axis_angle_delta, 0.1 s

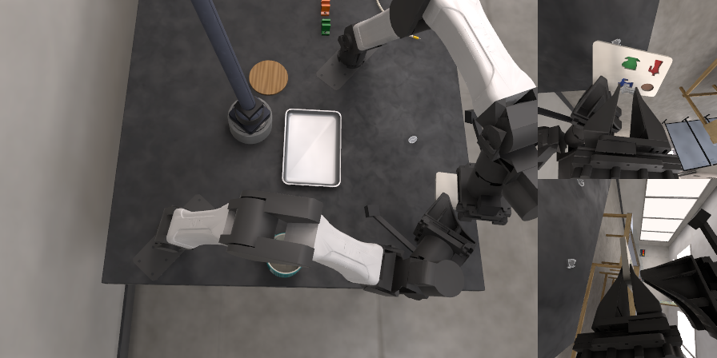R 422 94 119, 0 99 -14, -23 13 96, 8. L 448 125 153, 28 -10 -95, 82 54 18, 23. Camera 317 -287 927, -20 22 -95, 74 67 0

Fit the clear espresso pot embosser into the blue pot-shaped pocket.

right position: 0.0 0.0 0.0; gripper: 0.3
left position: 0.1 -0.1 -0.4; rotation: -0.45 0.43 -0.78 0.4; gripper: 2.1
